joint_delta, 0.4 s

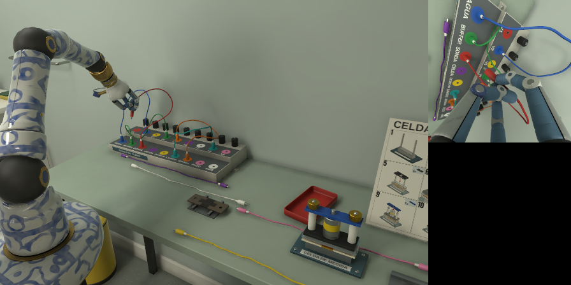R joints -37 35 -10 80 -18 39 45, 654 262 190, 54 -3 -84, 84 -5 54, 9, tips 0 21 119, 8 -3 140, -8 -2 140. Torso joints 537. Base. Camera -261 -752 626, 75 52 -41, 55 -83 -5

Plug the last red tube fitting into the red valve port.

R358668342373400439748502t500500500i484499491m516499490 B500500500
